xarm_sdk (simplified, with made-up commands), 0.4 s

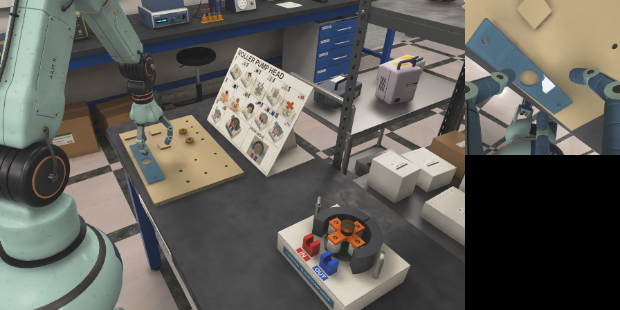R 367 191 90, 0 0 -100, -1 -100 1, 75, tips 0 -46 147, 40 23 146, -39 23 146. Base. Camera -112 -650 691, 58 58 -58, 70 -72 -3
arm.set_servo_cartesian([366.8, 190.6, 90.5, 179.7, 0.1, -0.6])
arm.set_gripper_position(450)
arm.move_thumb(0.0, -45.9, 146.7)
arm.move_index(39.9, 22.6, 146.5)
arm.move_middle(-39.1, 22.7, 146.3)
base.move(0.0, 0.0, 0.0)

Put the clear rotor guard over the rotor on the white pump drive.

arm.set_servo_cartesian([368.4, 255.2, 79.4, 180.0, 0.2, -17.0])
arm.set_gripper_position(453)
arm.move_thumb(0.0, -45.7, 146.4)
arm.move_index(39.5, 23.0, 146.5)
arm.move_middle(-38.8, 22.5, 146.3)
base.move(0.1, 0.2, 0.0)
